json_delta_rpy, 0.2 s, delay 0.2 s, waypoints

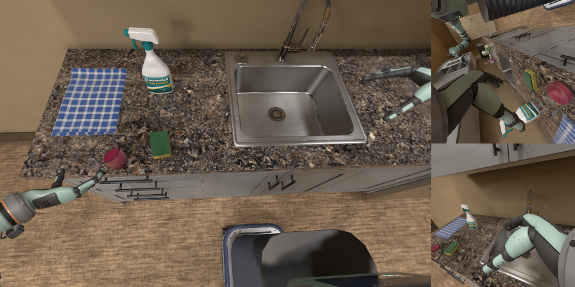R 409 -53 364, -4 79 -62, 100 3 -2, 81, tips 13 -10 103, 18 89 104, 3 90 105. L 331 613 176, 86 -6 -50, 7 100 0, 81, tips 13 10 103, 18 -89 104, 3 -89 105. Camera 169 302 673, 42 -6 -90, -5 -100 4

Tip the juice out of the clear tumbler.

{"right": {"position": {"x": -0.4, "y": 0.6, "z": 0.1}, "rotation": {"roll": 0.1, "pitch": -0.1, "yaw": 0.0}}, "left": {"position": {"x": 8.9, "y": -1.5, "z": -26.3}, "thumb": {"thumb_x": 0.0, "thumb_y": -0.1, "thumb_z": 0.0}, "middle": {"middle_x": 0.0, "middle_y": 0.1, "middle_z": 0.0}}}
